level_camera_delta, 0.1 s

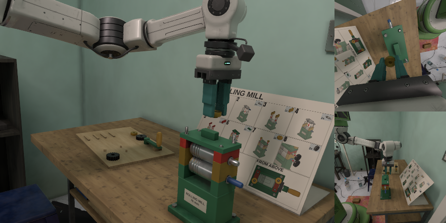R 115 136 616, 0 100 0, -83 0 -55, 27. Base. Camera 393, 1 23 97, 100 -4 0

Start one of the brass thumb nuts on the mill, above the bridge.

R517509475500499500473 B500500500
